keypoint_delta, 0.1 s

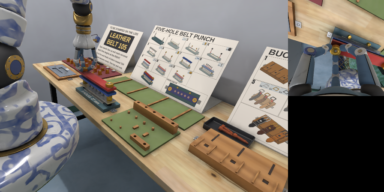R -242 270 789, -1 100 0, 57 1 -82, 24, tips 0 -20 147, 15 11 146, -20 9 147. Base. Camera 386, 4 44 90, 99 -10 0

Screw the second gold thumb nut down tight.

R500500500492500500507501501t500499500i502500500m500500499 B500500500
